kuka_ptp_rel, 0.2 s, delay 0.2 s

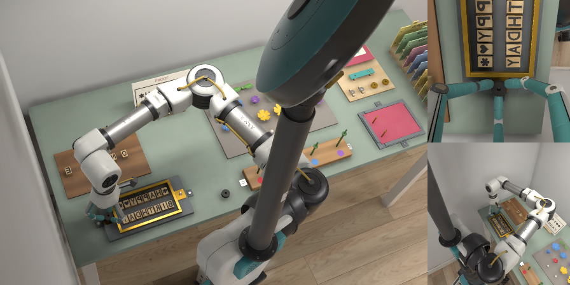R joints 98 1 -97 93 -87 83 136, 393 170 40, 0 0 -100, -72 70 -1, 21, tips 0 -16 199, 14 9 199, -15 8 199. Torso joints 288. Base. Camera -190 447 1572, 34 -39 -86, -61 -79 11

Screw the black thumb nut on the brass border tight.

PTP_REL {A1 0.00, A2 0.06, A3 0.00, A4 0.03, A5 -0.03, A6 0.00, A7 1.11}
GRIP(5.8)
SET_index({index_x 0.7, index_y 1.1, index_z 0.5})
SET_middle({middle_x -0.6, middle_y 0.8, middle_z 1.1})
